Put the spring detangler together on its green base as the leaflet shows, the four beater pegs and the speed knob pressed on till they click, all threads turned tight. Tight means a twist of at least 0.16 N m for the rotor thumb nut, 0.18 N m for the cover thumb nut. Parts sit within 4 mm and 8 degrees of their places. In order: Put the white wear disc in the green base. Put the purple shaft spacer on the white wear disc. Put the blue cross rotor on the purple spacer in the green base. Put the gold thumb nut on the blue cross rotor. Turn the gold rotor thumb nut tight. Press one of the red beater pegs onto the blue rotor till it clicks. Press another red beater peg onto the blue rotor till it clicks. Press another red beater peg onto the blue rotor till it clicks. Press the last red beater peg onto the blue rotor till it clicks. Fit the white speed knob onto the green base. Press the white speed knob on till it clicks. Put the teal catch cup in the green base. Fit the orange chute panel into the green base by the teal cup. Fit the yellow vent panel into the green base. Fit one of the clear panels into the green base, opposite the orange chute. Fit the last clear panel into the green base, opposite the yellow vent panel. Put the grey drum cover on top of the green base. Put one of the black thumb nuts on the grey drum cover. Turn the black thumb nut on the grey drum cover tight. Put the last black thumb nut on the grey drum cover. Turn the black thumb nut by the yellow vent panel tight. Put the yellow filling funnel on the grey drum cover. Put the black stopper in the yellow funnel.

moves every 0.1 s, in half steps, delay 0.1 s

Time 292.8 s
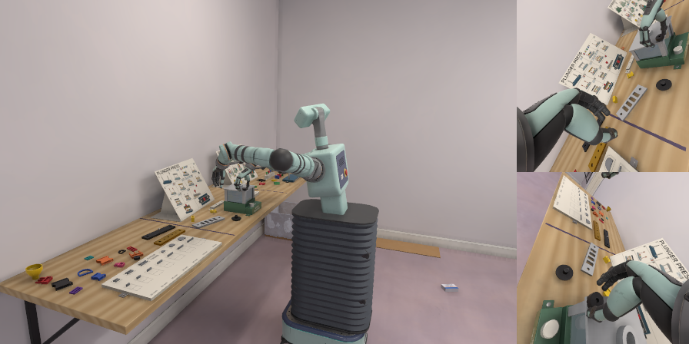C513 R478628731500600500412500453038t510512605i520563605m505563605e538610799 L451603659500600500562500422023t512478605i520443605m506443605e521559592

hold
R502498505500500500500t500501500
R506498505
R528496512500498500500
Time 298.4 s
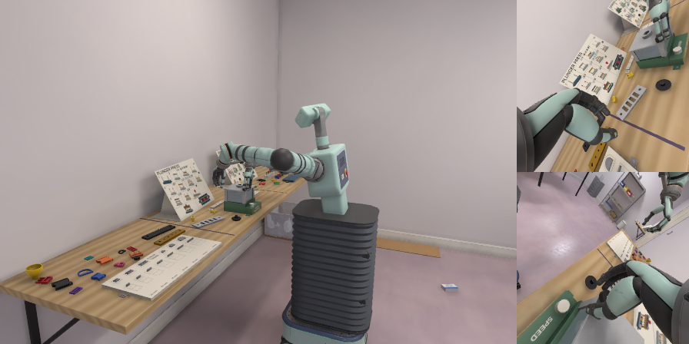C513 R481627738500600499468499405038t512516605i520564606m506568606e539610800 L452603659499600500562501422023t512478605i520443605m506443605e521559592

R470500467502494501500
R534496459501494503500
R578494469499494502500
R550496498
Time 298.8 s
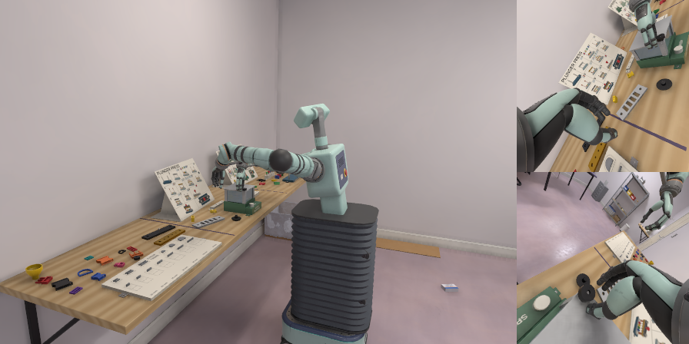C513 R476628733500600500472500404035t512515605i520563605m505563605e536610796 L451603659500600500562500422023t512478605i520443605m506443605e521559592

R500500522500498500500
R482502522
hold
hold
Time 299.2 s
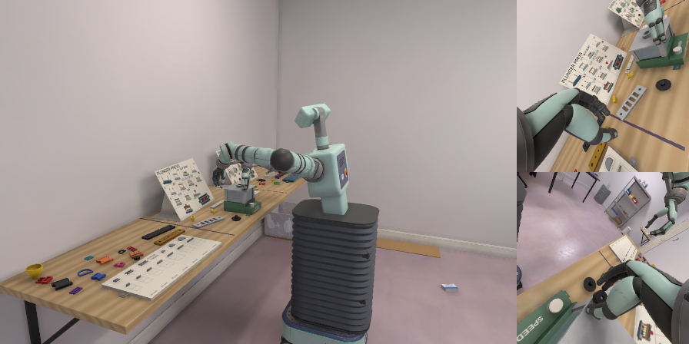C513 R481628735500600500474500403035t512516605i520563605m505563605e538611799 L452603659500600500562501422023t512478605i520443605m506443605e521559592

hold
hold
hold
hold
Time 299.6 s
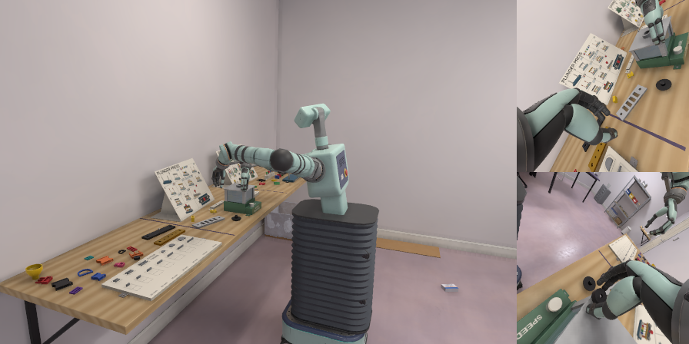C513 R480628735500600500474500403034t512516605i520563605m505563605e538611799 L452603659500600500562501422023t512478605i520443605m506443605e521559592

R502496501
hold
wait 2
Rt500506500i500495500m500495500
hold
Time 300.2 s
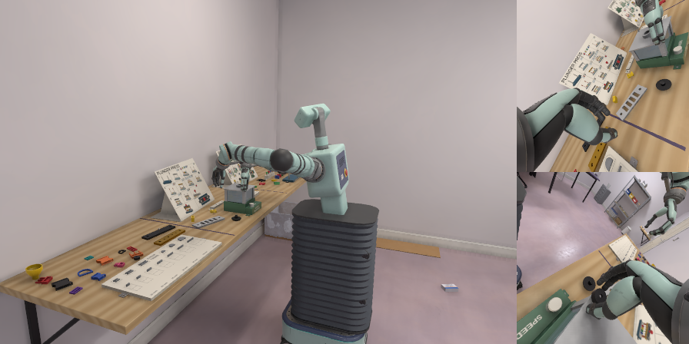C513 R480628735500600500474500403034t512516605i520563605m505563605e538611799 L452603659500600500562500422023t512478605i520443605m506443605e521559592

Rt500506500i500495500m500495500
Rt500506500i500495500m500495500
Rt500505500i500495500m500495500
Rt500505500i500495500m500499500
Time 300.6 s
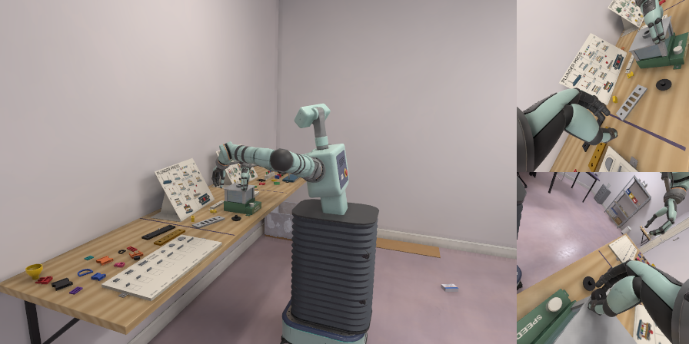C513 R480628735500600500474500403022t513522605i520557605m505557605e538611799 L452603659500600500562500422023t512478605i520443605m506443605e521559592

Rt500500499i500494500
Ri500494500m500501499
Rt500508498i500497499m500496499
Rt502521494i499493497m500490497
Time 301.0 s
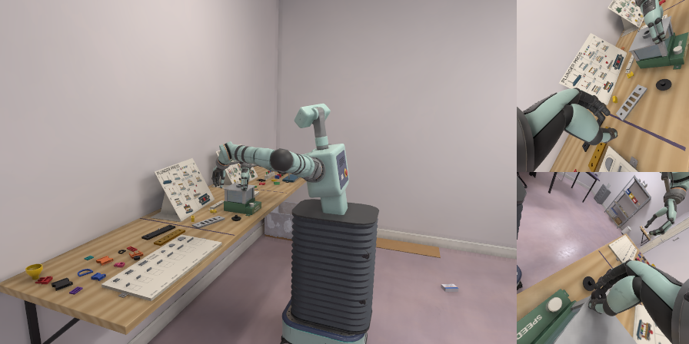C513 R480628735500600500474500403019t513523605i520552606m505557605e538611799 L452603659500600500562501422023t512478605i520443605m506443605e521559592

Rt503526491i498490496m500488496
R504496502t502524491i498490496
R503496499500518500500
R503496499500552500500t502523491i498489496m499488495
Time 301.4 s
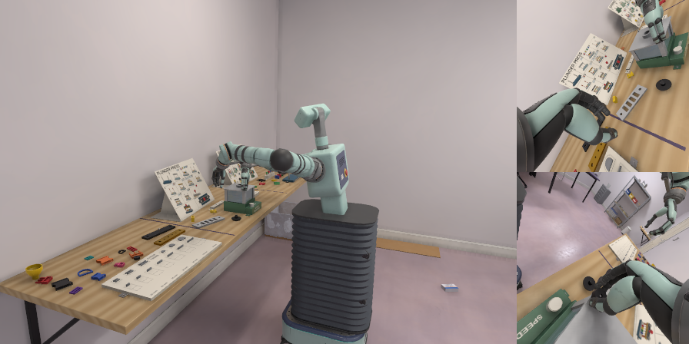C513 R480628735500600500472500404015t513526604i520551605m506556605e538611799 L452603659500600500562500422023t512478605i520443605m506443605e521559592

R503496499500574500500t503526490i498489496m499487495e516510517
R500496500500580500500t505527489m499486494
R498498499500582500500t507529487i498489495m499484493
R497498501500582500500t509530486i497489495m498483492e494490499
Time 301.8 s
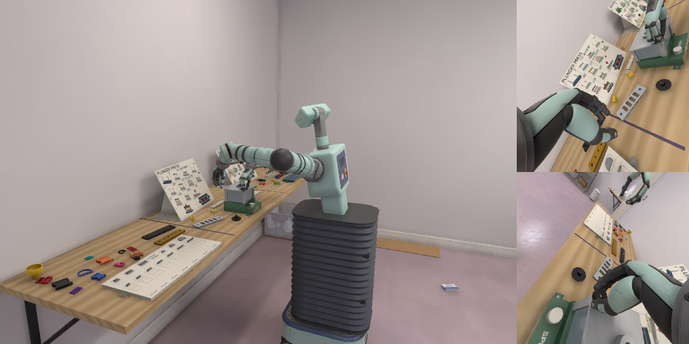C513 R481628735500600500427500432015t508526604i520549605m506557606e541612803 L452603659500600500562501422023t512478605i520443605m506443605e521559592

R496496503500582500500t510531486m498482492
R496496503500582500500t512531486
R497496505502582501500
R498496508502584501500t515531485e469470463
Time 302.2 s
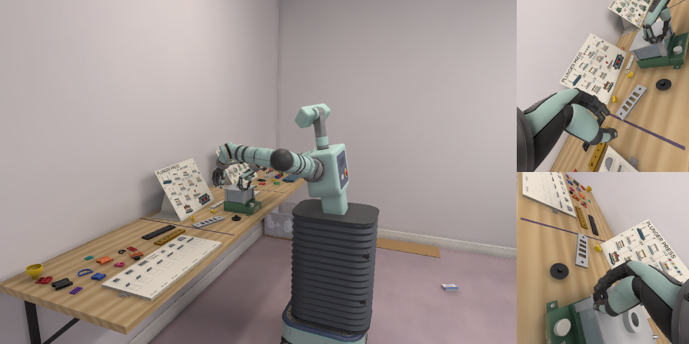C513 R480628734500600499401500486014t505526604i519548604m507557606e538608801 L452603658500600500562501422023t512478605i520443605m506443605e521559592

R497496510502584501500t517531485m497481491
R499496511503584499500
R499496515503566499500t503526487i499493497m496483493
R505496516502532501500t497512494
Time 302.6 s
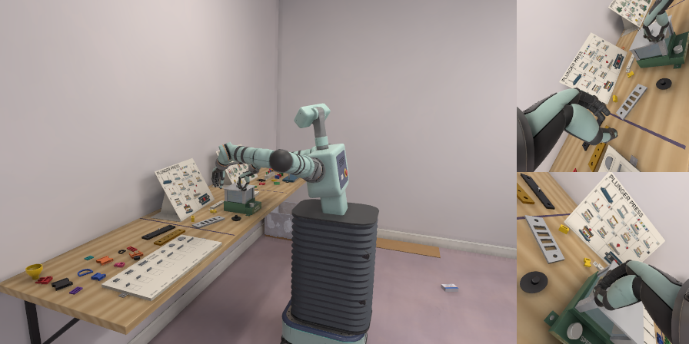C513 R478628733500600500411500545000t520543598i518546603m507555605e531600792 L451604658500600501562501422023t512478605i520443605m506443605e521559592

Rt496512494i499490496m498486494
R513498509501502498500i499488496
Rm500486494
R513498506t494512493i498487495
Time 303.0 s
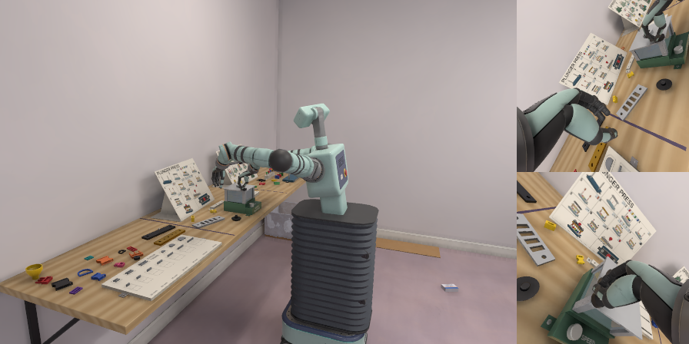C513 R478628734499600499415499552000t522544598i520548604m505553604e530596791 L451603659500600500562500422023t512478605i520443605m506443605e521559592

R506496501500500500500t494513493m499485494
Ri497486494
hold
Rt495514492m499485493
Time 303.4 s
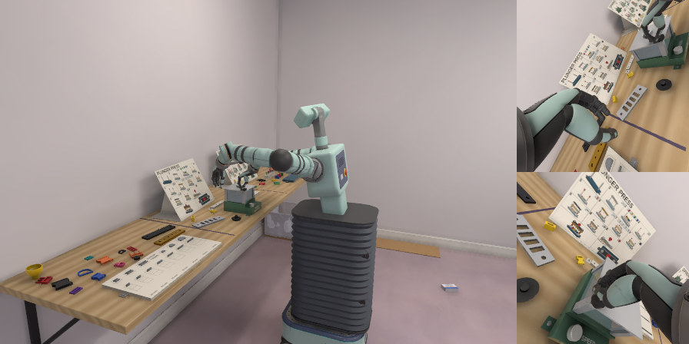C513 R478628734498600499415499552000t522544599i520548605m506552605e530596790 L451603659500600500562500422023t512478605i520443605m506443605e521559592

R504496500500500500500
hold
Ri497485494
Ri497486494
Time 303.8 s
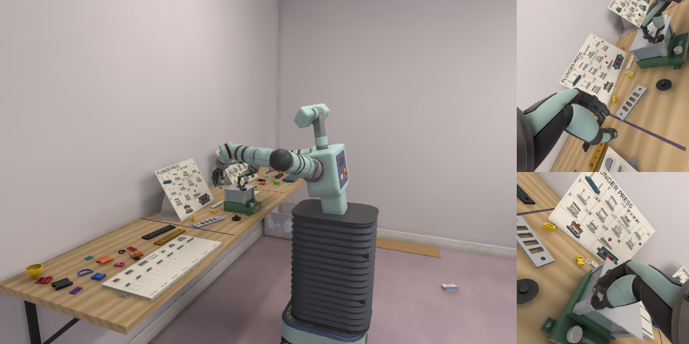C513 R477628734497600499415498553000t521544599i520548605m507551605e529596790 L451603659500600500562500422023t512478605i520443605m506443605e521559592

R504496500500500500500t496513491i496487495
hold
hold
Rt498511492
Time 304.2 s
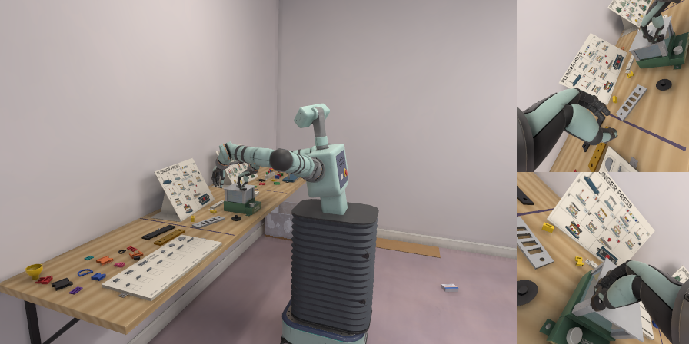C513 R477628734497600499415498553000t518545598i518549605m507549604e529596790 L451603659500600500562500422023t512478605i520443605m506443605e521559592

Rt498510492
Rt498508493i500488496m498490495
Rt497495499i501497499m498497498
Rt495477504i502511502m499508500
Rt495471505i501516502m500514501
Rt495470506i501516502m500514501
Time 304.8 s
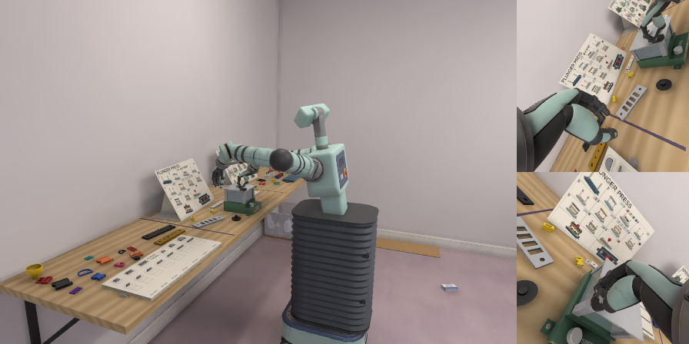C513 R477628734497600499415498553000t517542596i519550605m506550604e529596790 L451603659500600500562500422023t512478605i520443605m506443605e521559592

Rt496473505i501509500m499509501
Rt497474504i500503499m499503500
Rt498485503i500500499
Rt500501501i500499499
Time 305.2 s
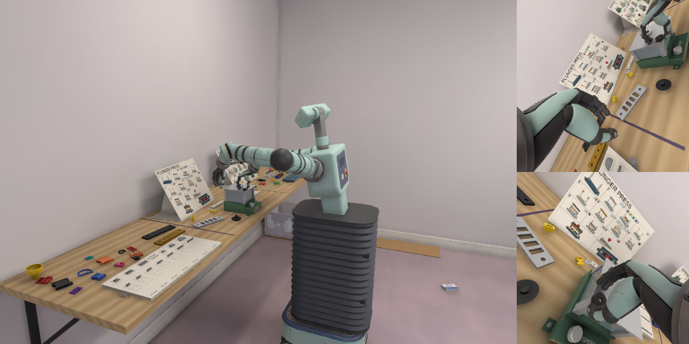C513 R477628734497600499415498553040t512512603i520565607m505563605e529596790 L452603659500600500562500422023t512478605i520443605m506443605e521559592

Rt501508501
hold
Rt501505500
Ri500499500
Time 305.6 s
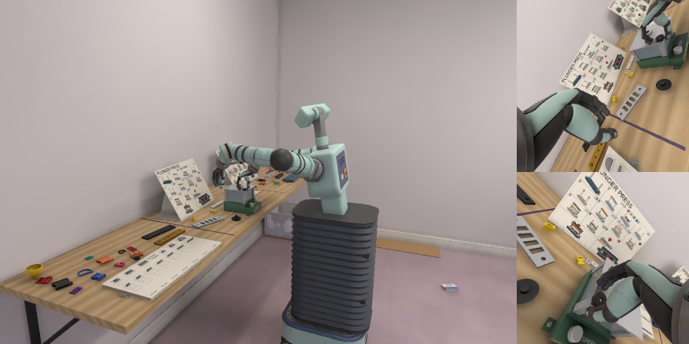C513 R477628734497600499415498553038t512513604i520564606m505563605e529596790 L452603659500600500562501422023t512478605i520443605m506443605e521559592

R505490503501500498500t500502500i500499499 L498500504500498500500t501504499i500496500m500496500
R511472505503498495500 L484510510500494500500t501510499i500490500m500490500
R515456510 L469522518500490500500t500515500i500485500m500485500
R516450517 L450534529500486500500t500518500i500483500m500483500
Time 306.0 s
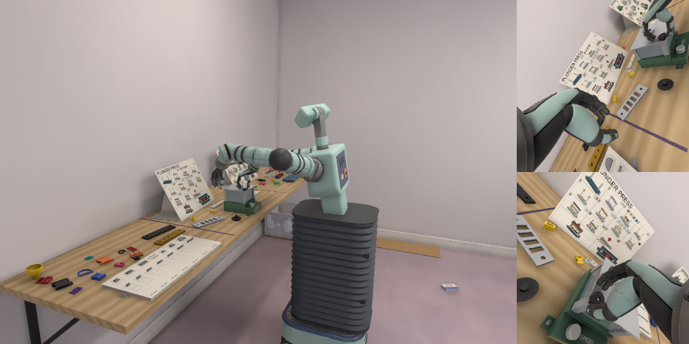C513 R478625734499600500415499552035t512515604i520563605m505563605e529594790 L450604660500600500564500423030t513482604i520439605m506439605e519559593

R517454529e506452528 L438542534499482502500t500518500i500484500m500483500
R521466544e516458544 L435548537499480502500i500488500
R531478560e527478558 L432548538499478502500
R540484578e540494571 L431548540499478502500
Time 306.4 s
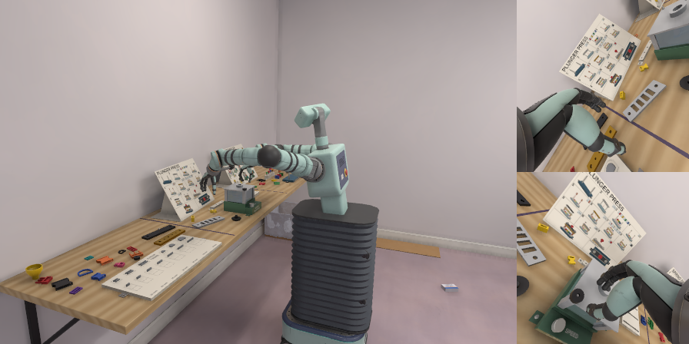C513 R482617740499600500414499552035t512516604i520563605m505563605e531584797 L437614666501600500573500431070t513502604i520420605m506419605e507557602

R547486590e552500579 L431548540501478503500
R549484596e560504581 L431548540501478503500
R547484595e565508575 L432550538499480502500
R547484595e573510570 L433548536499480502500
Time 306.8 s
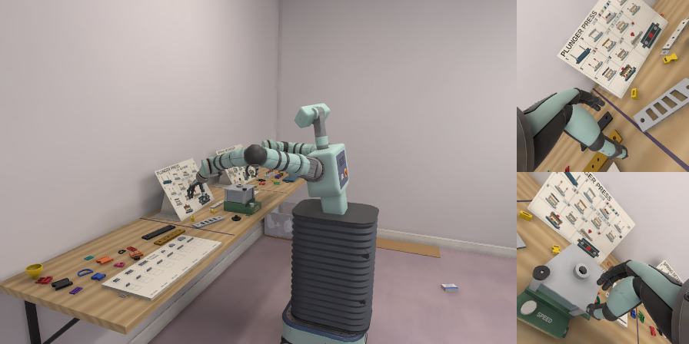C513 R491614759499600500414499552035t512516604i520563605m505563605e542583814 L421625674501600500583499444075t513504604i520417605m506417605e494559616

R547484595e581512567 L437544533500480504500
R546486596e586514561 L446538529500482504500
R548486597e591514554 L457528523501486503500
R549484596e595512547 L471520517499490502500
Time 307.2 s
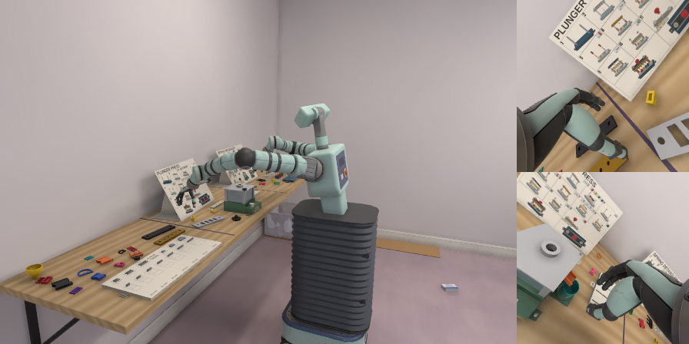C513 R500611780499600500414500552035t512516604i520563605m505563605e560585829 L407636682501600500590499456075t513504604i520417605m506417605e484566631

R547484595e597510539 L483512512499494502500
R547484595e598508531 L494504504
R547486595e598504522 L500498500
R547484595e598498515
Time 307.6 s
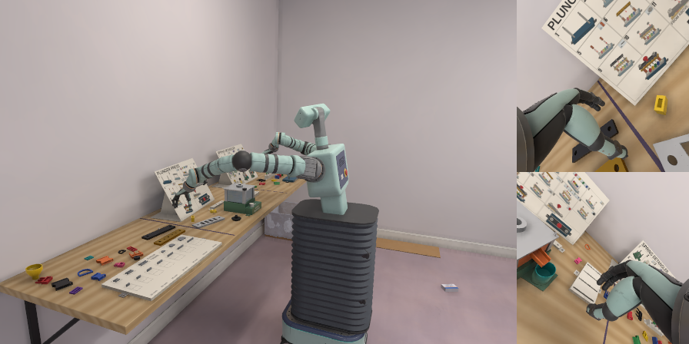C513 R510608801499600500414500552035t512516604i520563605m505563605e582587838 L402640684501600500592499461075t513504604i520417605m506417605e481569637

R547484595e595492507
R546486592e589492502
R543486588e573496496
R538488577e556500494
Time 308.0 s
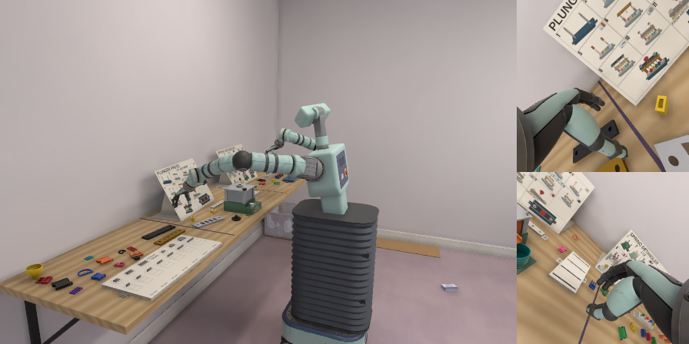C513 R520605821499600500414500552035t512516604i520563605m505563605e604585840 L402639684500600500592500461075t513504604i520417605m506417605e481569637

R531488563e538504495
R523492543
R515494528
hold
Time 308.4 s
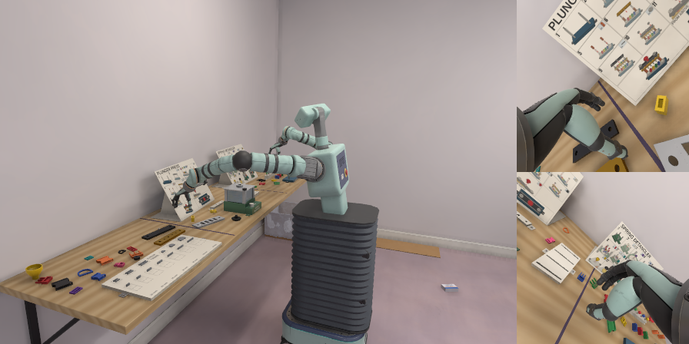C513 R526603836500600500414500552035t512516604i520563605m505563605e615586839 L402639684501600500592499461075t513504604i520417605m506417605e481569637

hold
hold
hold
hold
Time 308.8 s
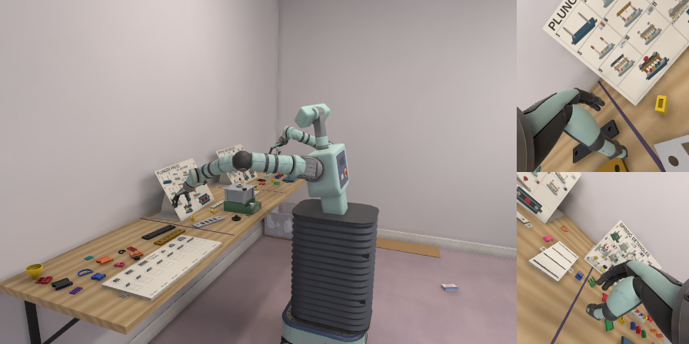C513 R527603837500600500414500552035t512516604i520563605m505563605e616586839 L402639684500600500592499461075t513504604i520417605m506417605e481569637

R504498497 L502496496
hold
hold
hold
B501502500
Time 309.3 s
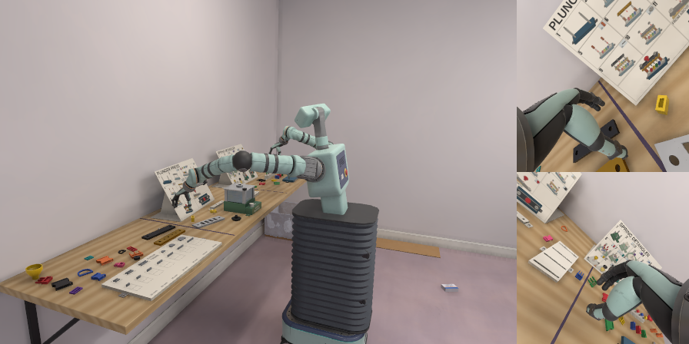C513 R527603837500600500414500552035t512516604i520563605m505563605e616586839 L402639684500600500592500461075t513504604i520417605m506417605e481569637

B502507500
B504514500
B506520500
B508526500
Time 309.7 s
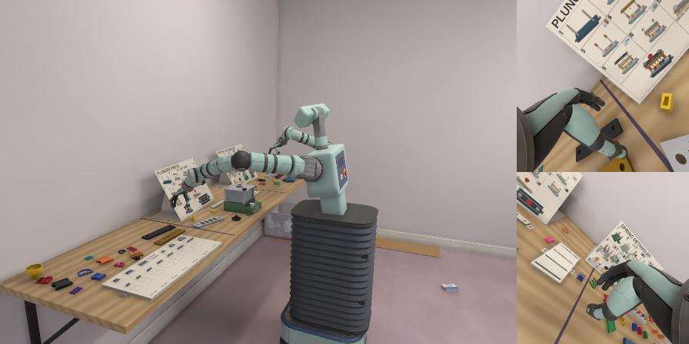C513 R524603833500600500414500552035t512516604i520563605m505563605e612586835 L398639680500600500592500461075t513504604i520417605m506417605e477570632

B510532500
B512538500
B513543500
B514548501
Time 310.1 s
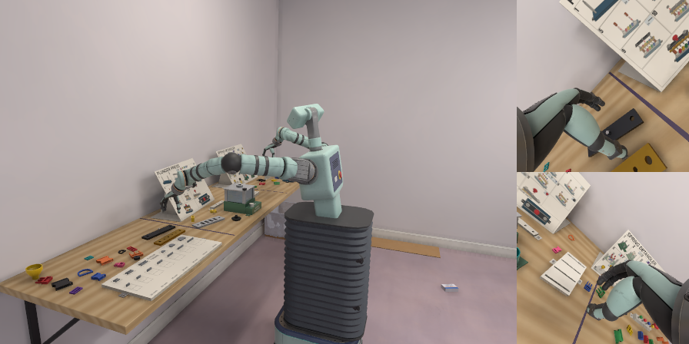C513 R513603820500600500415500552035t512516604i520563605m505563605e601586822 L387639667500600500592500461075t513504604i520417605m506417605e467570620

B516552501
B517556500
B518559500
B519562501
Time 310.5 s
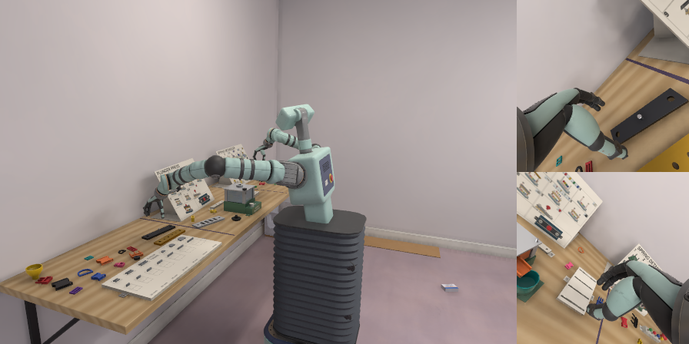C513 R498603803500600500414500552035t512516604i520563605m505563605e589586808 L373639650500600500592500461075t513504604i520417605m506417605e455569605

B520565501
B520567500
B521568500
B521569501
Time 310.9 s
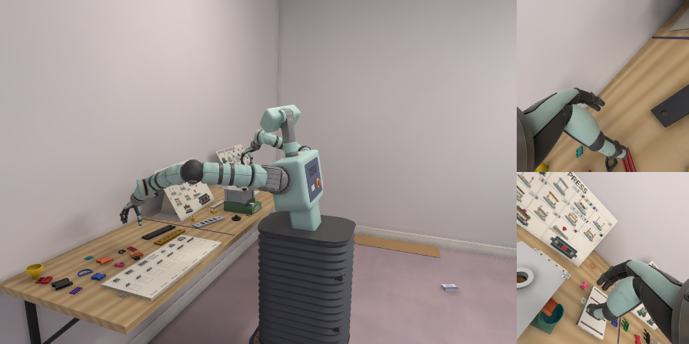C513 R479603780500600500414500552035t512516604i520563605m505563605e570586785 L354639627500600500592499461075t513504604i520417605m506417605e436569583

B521569501
B521569501
B521568500
B520566500
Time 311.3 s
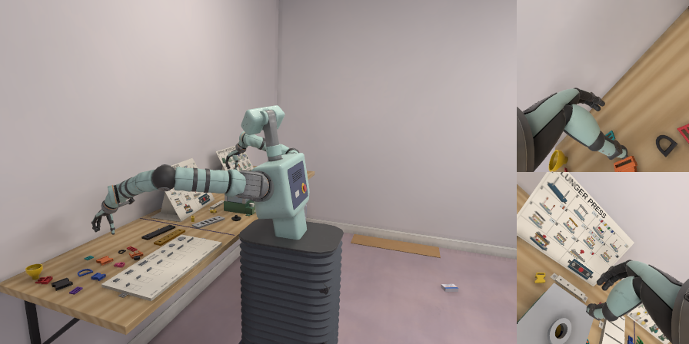C513 R458603755500600500414500551035t512516604i520563605m505563605e549586761 L333639602500600500592499461075t513504604i520417605m506417605e416569558

B519564501
B519561501
B518558500
B517555500
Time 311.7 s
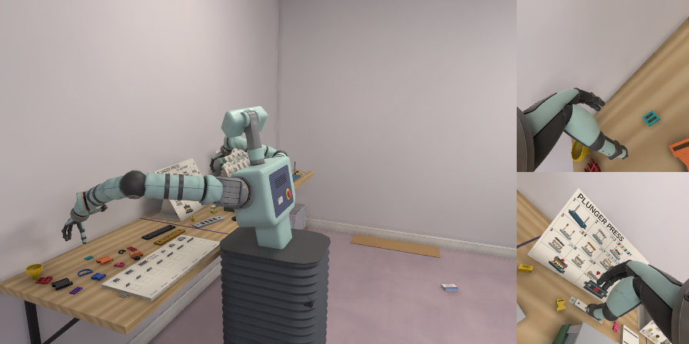C513 R439603733500600500414500551035t512516604i520563605m505563605e530586738 L315639579501600500592500461075t513504604i520417605m506417605e397569535

B515550500
B514545501
L505494503 B512541501
B511536500
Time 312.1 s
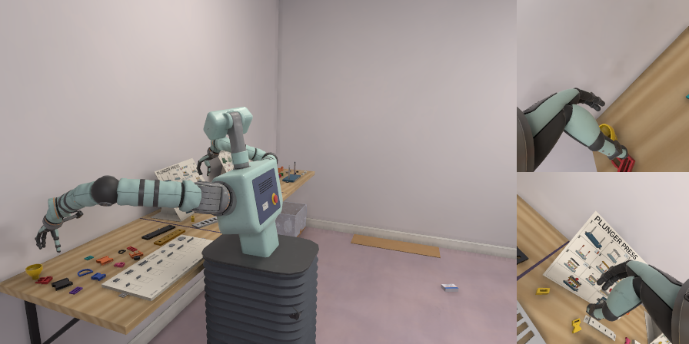C513 R424603715500600500414500551035t512516604i520563605m505563605e515586720 L300639561501600500592500461075t513504604i520417605m506417605e382569517

B509529500
B507523500
L505494503499500502500 B505518500
R507498504 B504512500
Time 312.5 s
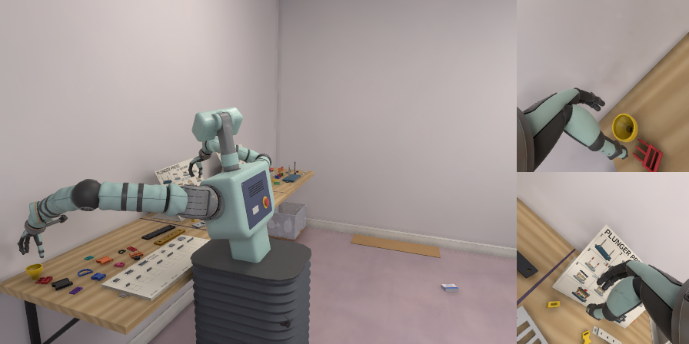C513 R416603705500600500414500551035t512516604i520563605m505563605e506586710 L292640552501600500592500461075t513504604i520417605m506417605e373569506

hold
hold
hold
hold
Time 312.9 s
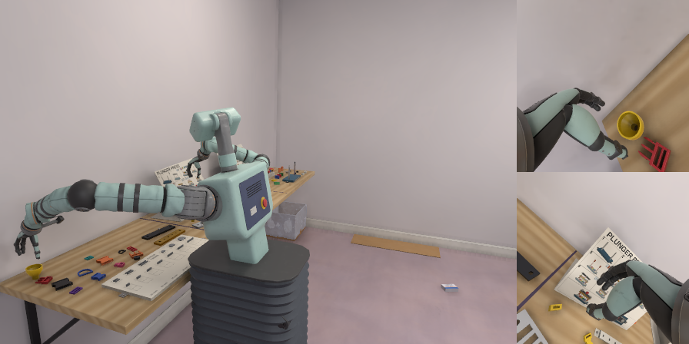C513 R415603704500600500414500551035t512516604i520563605m505563605e504586707 L291639550500600500592500461075t513504604i520417605m506417605e371569503

hold
hold
L503502508
L506506519500502500500
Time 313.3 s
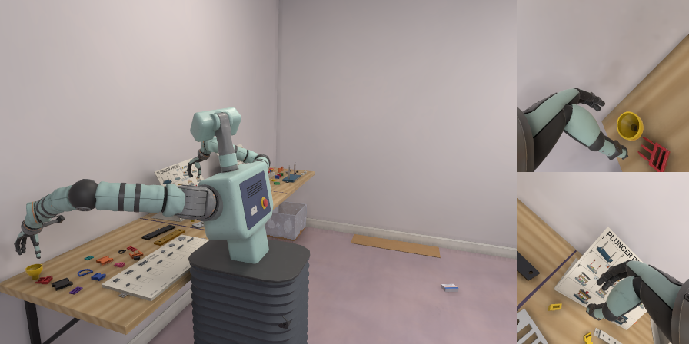C513 R415603704500600500414500551035t512516604i520563605m505563605e503586707 L291640551500600500592500461075t513504604i520417605m506417605e371569504

L506502514
L504498504
hold
hold
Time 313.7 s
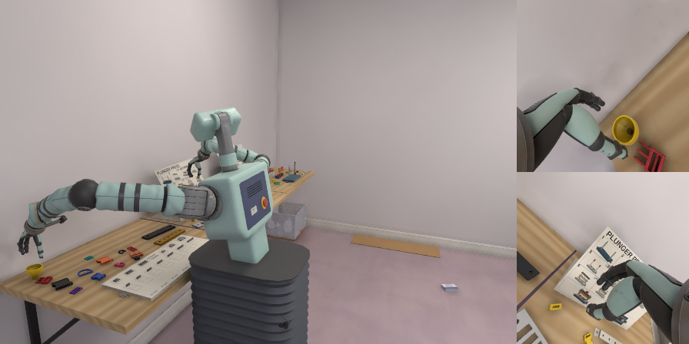C513 R415603704500600500414500551035t512516604i520563605m505563605e504586707 L291640553500600500592500461075t513504604i520417605m506417605e370570505

hold
hold
L501516498
L501534498
L503548499
